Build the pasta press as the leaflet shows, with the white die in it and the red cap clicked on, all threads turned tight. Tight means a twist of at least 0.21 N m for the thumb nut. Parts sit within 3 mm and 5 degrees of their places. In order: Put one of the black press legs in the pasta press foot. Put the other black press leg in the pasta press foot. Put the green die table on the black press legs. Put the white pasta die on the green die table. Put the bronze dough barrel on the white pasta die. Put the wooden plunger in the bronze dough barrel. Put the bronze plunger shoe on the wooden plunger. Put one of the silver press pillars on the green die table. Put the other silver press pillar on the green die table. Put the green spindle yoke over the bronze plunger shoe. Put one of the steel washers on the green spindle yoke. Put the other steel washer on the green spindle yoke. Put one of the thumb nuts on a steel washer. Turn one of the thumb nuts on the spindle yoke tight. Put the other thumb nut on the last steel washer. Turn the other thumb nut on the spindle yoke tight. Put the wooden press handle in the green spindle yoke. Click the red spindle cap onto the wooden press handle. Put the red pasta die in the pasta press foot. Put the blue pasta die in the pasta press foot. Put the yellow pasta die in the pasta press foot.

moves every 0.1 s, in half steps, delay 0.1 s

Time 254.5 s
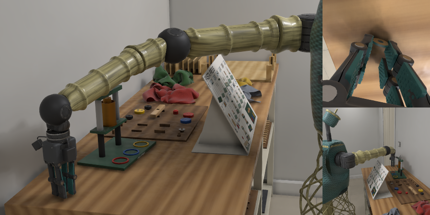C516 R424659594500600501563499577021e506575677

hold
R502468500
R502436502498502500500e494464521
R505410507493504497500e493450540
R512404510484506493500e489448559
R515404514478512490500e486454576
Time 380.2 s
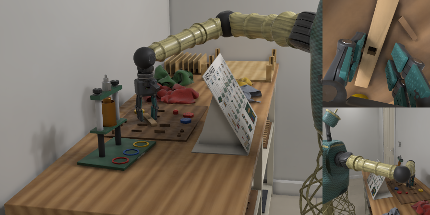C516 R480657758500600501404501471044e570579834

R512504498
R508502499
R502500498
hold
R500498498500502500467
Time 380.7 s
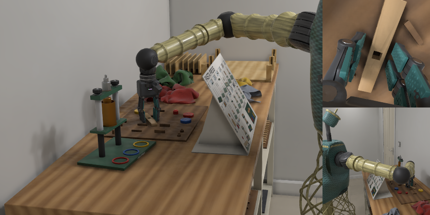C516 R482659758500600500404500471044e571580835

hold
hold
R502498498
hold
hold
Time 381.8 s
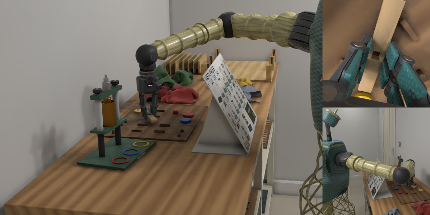C516 R482651757500600500404500473023e572580835

R489416449500510498500
R485422432500514500500
R482424422502516500500
R481426420502518500500
R483426420500518500500
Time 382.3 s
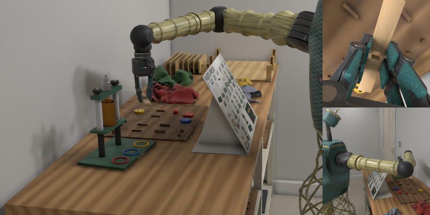C516 R478630740500600501401501486023e558569828

R483426422500516500500
R482426424500516500500e448464461
R480426426498518500500e449462457
R483432428498518498500e453456456
R481428430498516500500e455452453
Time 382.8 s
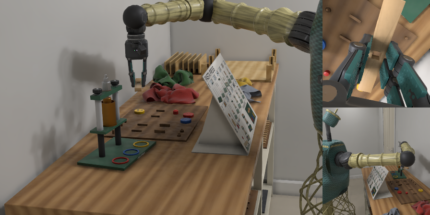C516 R474610719501600501400501502023e544557815

R479430431500516500500e451450446
R481430428500516500500
R480428422500518500500
R475430419500518500500
R465442419500520500500
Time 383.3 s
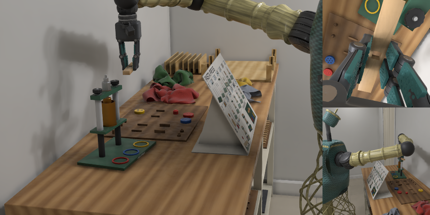C516 R468591699501600501402501518023e532542799

R453458419500520500500e453458423
R439476422500520500500e450470418
R432494427498520502500e454478419
R440508442498518502500e463488434
R458518461500512502500e473498452
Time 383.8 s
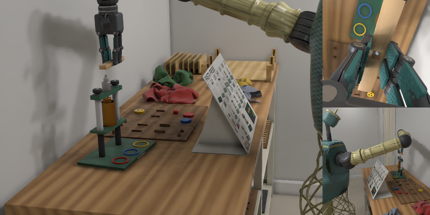C516 R453585678502600501407502537023e520534777

R478518482
R493516495498502502500
hold
R502500502
hold
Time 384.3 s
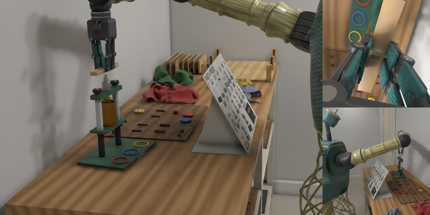C516 R450588676501600500408501539023e518534774

hold
R502502498
R504506497
R504508497
R502508498
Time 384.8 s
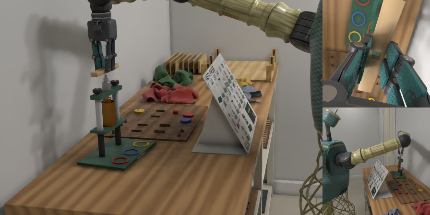C516 R450590676501600500408501539023e518535774

R502508498
R502510500
R502510500
R502508500
R502508498
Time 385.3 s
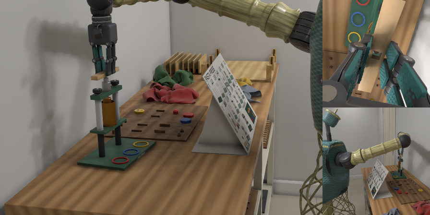C516 R450592676501600500408501539023e518535774

R502510498
R502510500
R502510500
R502508500
R502510498
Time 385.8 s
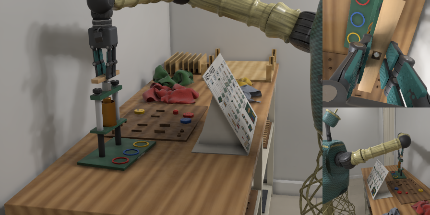C516 R450595676501600500408501539023e518536774

R502510498
R502510500
R502506500
hold
hold
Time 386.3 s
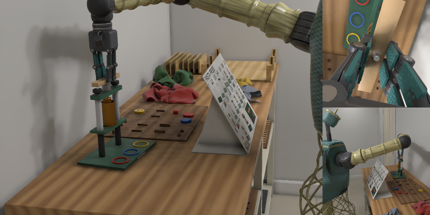C516 R450597676501600500408501539023e518537774

R502500498502500500510
R502500498500500500508
hold
R500498500
hold
hold
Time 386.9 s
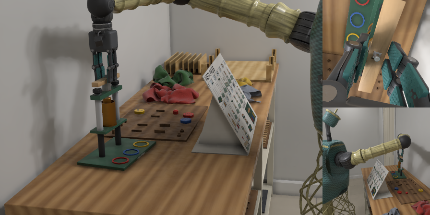C516 R450597676501600500408501539032e518537774

hold
R502470500e502494500
R505444505e507488505
R522444531e520490529
R540462560502500500503e535500559
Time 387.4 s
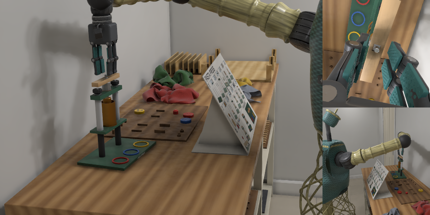C516 R452589678501600500408501539032e520535777

R550488582e545516579
R555510589500500500504e551530588
R555526589e556540591
R555534587e556544585
R554542585e558550581
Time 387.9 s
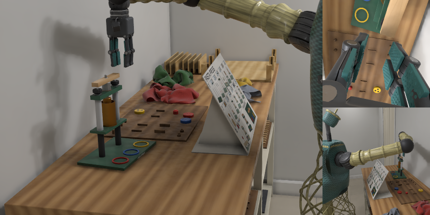C516 R465592702500600500408500539036e533543801

R552548584e559556577
R552554582
R551558580
R549558578
R549558578
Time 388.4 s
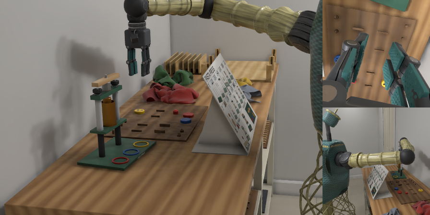C516 R478607725500600500408500539036e550559821

R549558578
R549560578
R549558578
R551558576
R549556576
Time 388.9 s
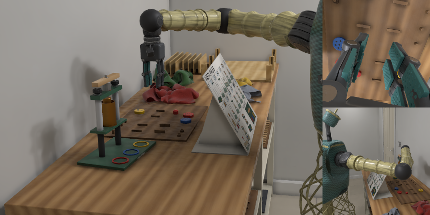C516 R491623747501600500408501539036e571579835

R549558576
R549558578502500500500
R549558578
R549558576e593546517
R548556572e592542513
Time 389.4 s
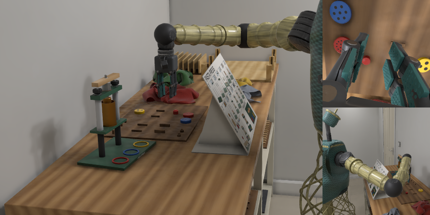C516 R503639769501600500408501539036e597596843

R540554562
R528548544
R514534520
R505518503
hold
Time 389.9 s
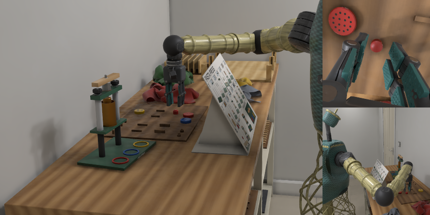C516 R509651780501600500408501539036e610602844

R502500498
hold
hold
R500514498500498500500
R500528498
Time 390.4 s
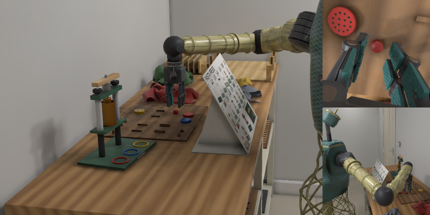C516 R510652780501600501408501538036e610601845

R500530500
R500526500
R500518500
R500510498500500502500
hold
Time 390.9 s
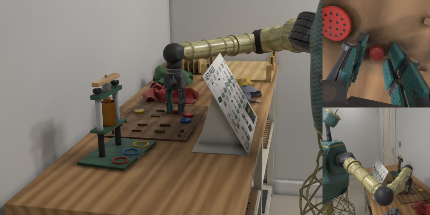C516 R509658780501600501408500538036e610601845

hold
hold
R502498498500500500474
hold
hold
hold
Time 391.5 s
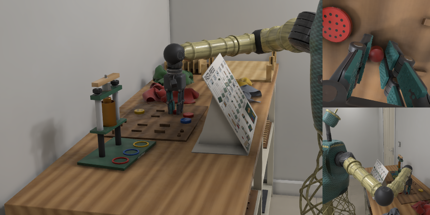C516 R509658780500600501408500538019e610601845

hold
hold
R502484500
R499464496e498506498
R493440485e481500497
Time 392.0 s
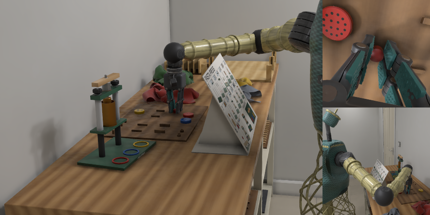C516 R509655780500600500408500538018e610602844

R484426470e461486497
R472428448
R459436430
R455442423
R455442423
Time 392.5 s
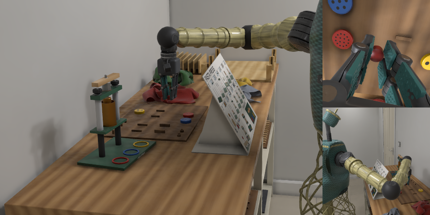C516 R501637765501600501408500538018e592593842

R455440423
R455442423
R455444423
R455442423
R455442423
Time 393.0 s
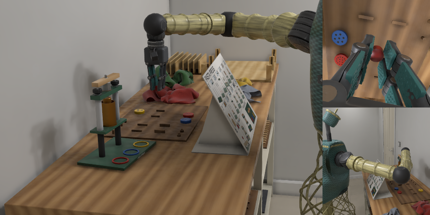C516 R489621744500600501408500538018e568575833

R456442425
R456442425
R456444425
R455442423
R455440423
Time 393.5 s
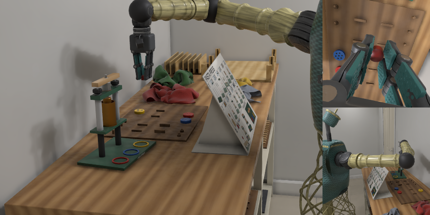C516 R477606723501600501408500538018e548557819

R455442421
R455444421
R453448421e442450429
R452454419e443456425
R450464416e445458421
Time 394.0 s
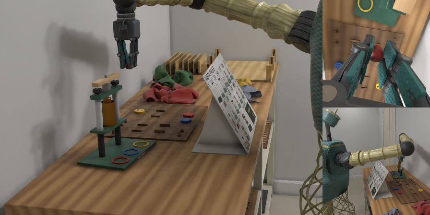C516 R465591702501600501408500538018e532542799

R449472414e448460418
R449478412e450466416
R449486414e454472415
R458498428e463482430
R470512449e472494450
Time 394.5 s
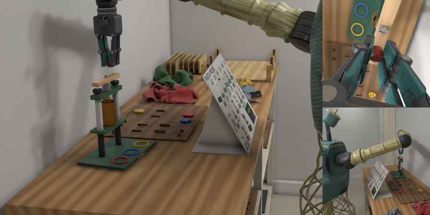C516 R452586679501600501408500538018e520533776

R485514474e485502476
R497512494
hold
hold
hold
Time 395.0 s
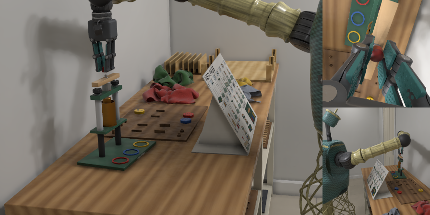C516 R450589675500600501408500538018e518534774

R502500498
R502504500
R502508500
R500510500
R500510500
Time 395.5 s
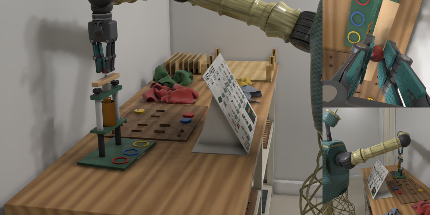C516 R450590675500600501408500538018e518534774

R502510500
R502510498
R502510498
R502510498
R502510500
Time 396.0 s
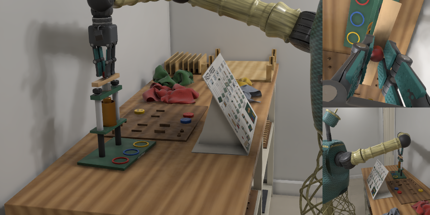C516 R450593675500600501408500538018e518535774

R500512500
R500516500
R500518500
R502520500
hold
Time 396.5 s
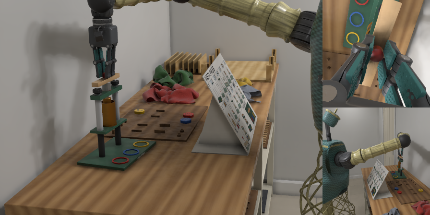C516 R450594675499600501408499538018e518535774

R500502498
hold
hold
hold
hold
hold
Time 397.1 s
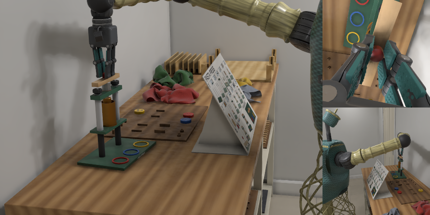C516 R450594675500600501408500538018e518535773

R502498498
R502496498500500500500
R502494498
hold
hold
R502498500
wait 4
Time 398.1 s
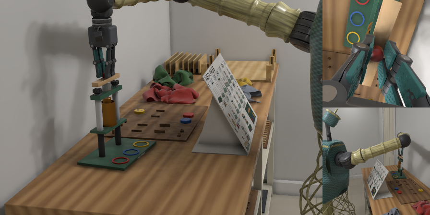C516 R450594675500600501408500538018e518534774

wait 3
R502498500500500500511
R502496500
R502494498
R502494498
hold
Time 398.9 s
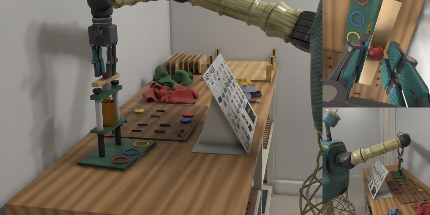C516 R450593675500600501408500538029e518534773

hold
hold
R500496500
R500486498e500486500
R502472498e500472500
R504460497e500462500
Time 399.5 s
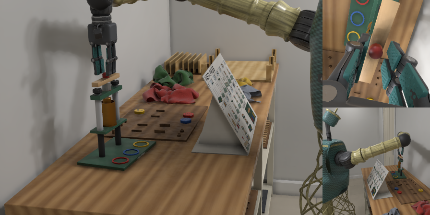C516 R450590675500600501408500538029e518531773

R504452499e502458500
R500452500e502458500
R500458500e500462500
R502462498e500462500
R502464498e500462500
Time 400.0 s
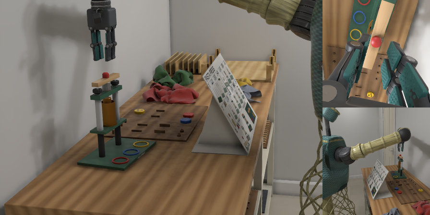C516 R450578675500600501408500538029e519520773

R502462498e500462500
R502460500e500462500
R500462500e500464500
R500462500e500464500
R502464498e500464500
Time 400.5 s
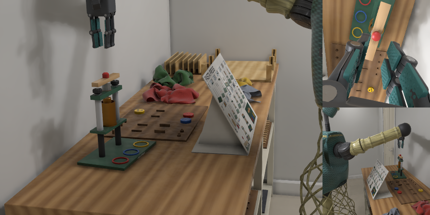C516 R450567675500600501408500538029e518510773

R502462498e500462500
R502464500e500462500
R502462500e500462500
R502466498e498466500
R502478498e498472500
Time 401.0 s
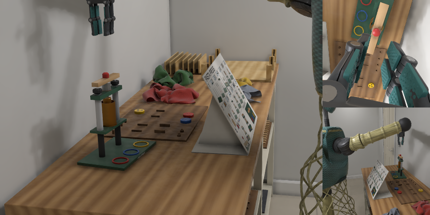C516 R450558675500600501408500538029e518500773

hold
R500498500
hold
hold
hold
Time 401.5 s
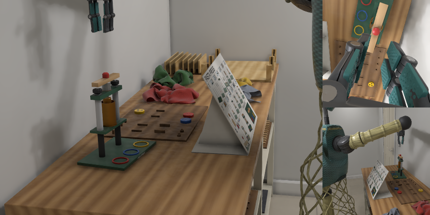C516 R450557676500600501408500538029e518498773

R514492510500506500503
R525492526500512500506
R539518546500518500500
R550550560500522500504e531530569
R552566563500524500500e534542575
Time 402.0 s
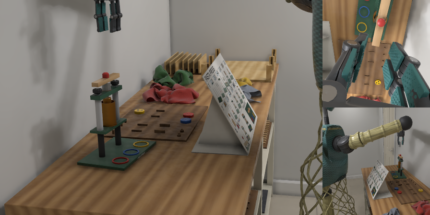C516 R457561685500600501413499550039e523501784

R552566563500524500504e538542572
R554566563500524498500e541542570
R554564561500524498504e543542565
R554564561502526500500e544542563
R554564561502526500504e546546561
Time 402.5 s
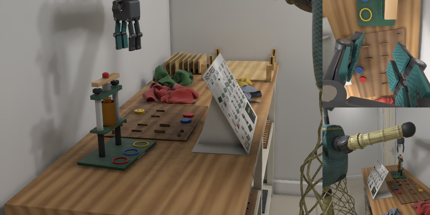C516 R471580703500600501427499569048e534512804

R552564562500524498500
R552568564500524498500
R552564562500524500503
R554564561500524500504
R554564563500524500500
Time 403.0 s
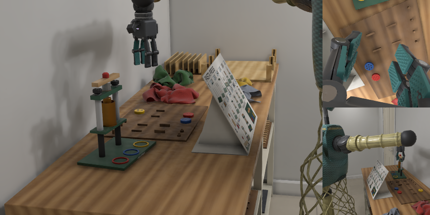C516 R485598720500600501445500584056e549527821

R554566563500524500500
R554566561502526500500
R554564561502526498500
R552564562500524498500
R552564562500524500500
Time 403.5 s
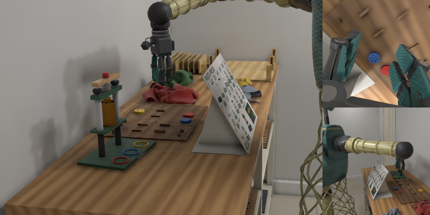C516 R499616738501600500467500594056e569542834

R554564563500524500500
R554566561500524500500e587546529
R554566561502524500500e584534525
R554566563502524500500e587538520
R554564561500524500500e591538518
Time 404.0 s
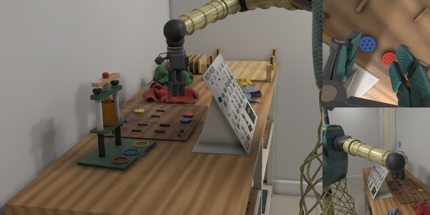C516 R513635756501600501489500599056e593555842

R552562560500524502500e588530514
R541558547502520500500e563520509
R526550532502514500500
R513534514
R505518503
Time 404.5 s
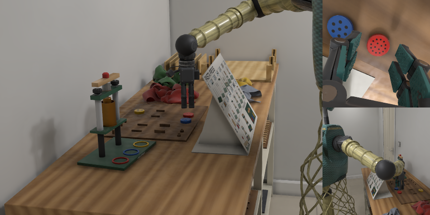C516 R522649767501600501505499600056e608560845

hold
hold
hold
R500514500
R500528502
R500530502498500500500
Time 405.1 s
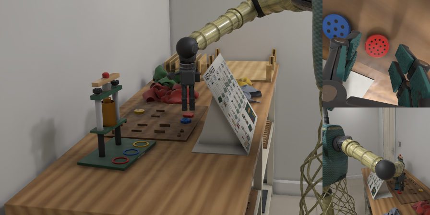C516 R522652768501600501504499600056e606559845

R500524500
R502516500
R502510498
hold
hold
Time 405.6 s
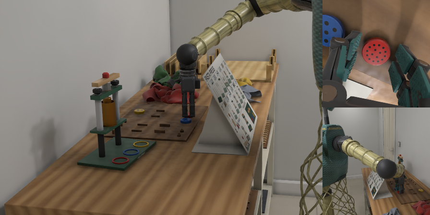C516 R522658768501600500504500600056e605559845

R500500500500500500475
hold
hold
hold
hold
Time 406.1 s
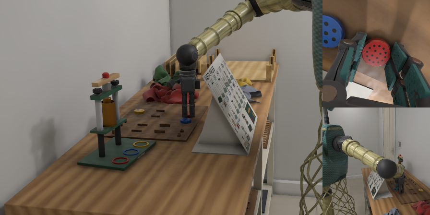C516 R522658768501600500504500600041e605559845

hold
R502482500
R499462496
R494446481e500502500
R486438460e475498497
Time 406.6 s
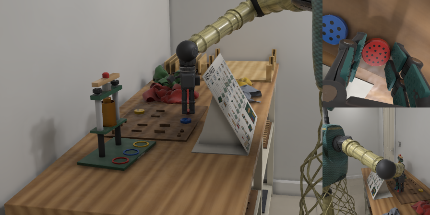C516 R522651766500600500504500600041e606559845

R475450431
R465468411
R462478403
R463478401
R465476401
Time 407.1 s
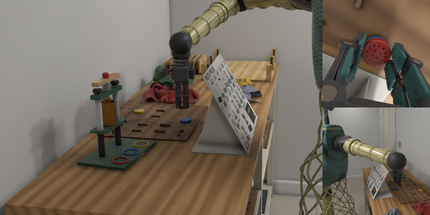C516 R513641744501600501505499600041e578549838

R466474403
R464476403
R461478401
R461478401
R462476403
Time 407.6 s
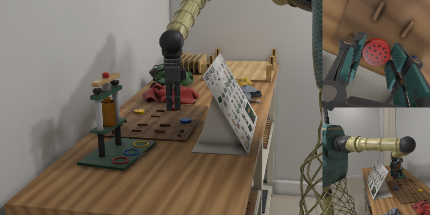C516 R504635717500600501505499600041e546530818

R456476406
R450476408e419462415
R447478412e427468414
R444478415e436470416
R440476416e442474417
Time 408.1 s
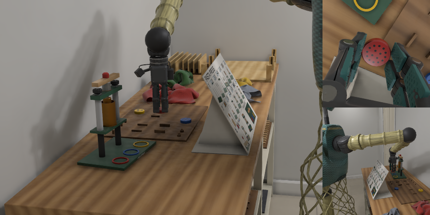C516 R491629692500600501505499600041e525518794

R438476416e446480416
R438476416e450480416
R438478418e456482419
R438478420e461488420
R438476418e462494417
